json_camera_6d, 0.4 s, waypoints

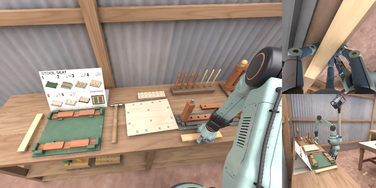R 380 283 780, -2 67 74, 9 74 -67, 31, tips 0 -37 146, 12 13 142, -10 13 142. Base. Head -5 48. Camera 1563, 0 -67 -74
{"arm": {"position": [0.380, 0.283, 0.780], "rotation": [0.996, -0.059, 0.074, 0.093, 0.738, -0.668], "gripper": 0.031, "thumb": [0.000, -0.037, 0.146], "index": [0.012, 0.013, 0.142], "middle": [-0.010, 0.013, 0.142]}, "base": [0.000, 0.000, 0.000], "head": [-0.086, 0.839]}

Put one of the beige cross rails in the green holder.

{"arm": {"position": [0.378, 0.249, 0.741], "rotation": [0.995, -0.063, 0.079, 0.100, 0.734, -0.672], "gripper": 0.016, "thumb": [0.000, -0.012, 0.137], "index": [0.015, -0.006, 0.138], "middle": [-0.012, -0.007, 0.138]}, "base": [0.000, 0.000, 0.000], "head": [-0.086, 0.839]}
